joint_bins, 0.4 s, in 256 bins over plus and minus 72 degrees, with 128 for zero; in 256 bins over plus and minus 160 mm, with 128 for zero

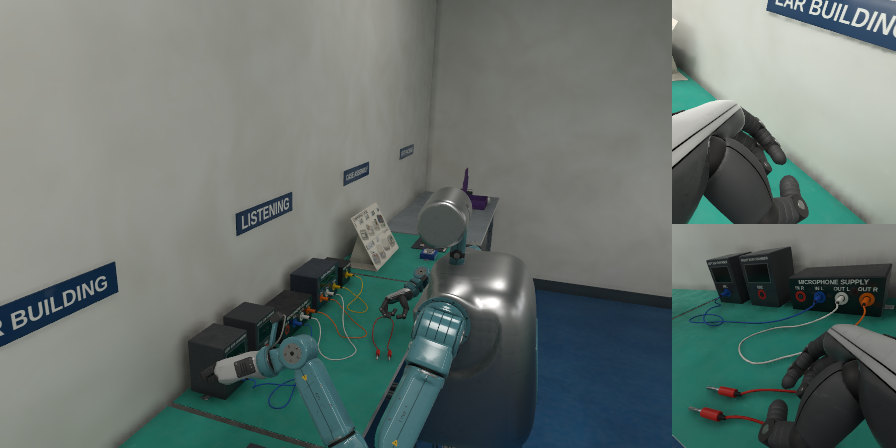R joints -18 49 31 90 112 -80 -21, 326 -413 899, -18 75 -64, 97 23 0, 7, tips 18 31 106, 18 63 108, 6 44 74. L joints 17 39 13 130 24 -80 92, 525 382 1090, 72 -42 -54, -50 -86 0, 7, tips 17 -31 106, 18 -63 108, 6 -44 74. Torso joints 314. Base. Camera -83 1209 1710, 36 -90 -26, -93 -37 1

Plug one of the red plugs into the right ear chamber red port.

128 128 128 128 128 128 128 21 128 128 128 128 128 128 128 128 128 128 128 128 128 128 128 128 19 128 128 128 128 128 128 128 128 128 128 128 151 128
